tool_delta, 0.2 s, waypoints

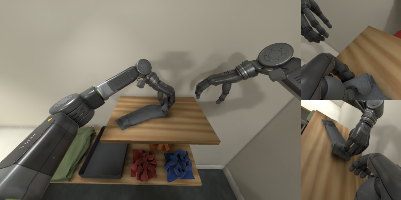R 258 255 369, -13 99 5, -93 -14 34, 70, tips 14 4 124, 21 89 125, 4 89 126, -13 89 122, -27 89 109. L 84 327 404, 12 99 -2, -97 12 20, 5, tips 15 -34 125, 21 -55 126, 4 -54 126, -13 -48 122, -28 -49 109. Base. Head 0 35. Camera 707, 0 58 81, 100 0 0

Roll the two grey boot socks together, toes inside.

R500500500500500500501t500500500i500500500m500500500r500500500l499502499 L499486506504500499495t502477492i499511496m500508496r500502499l500500500 B500500500
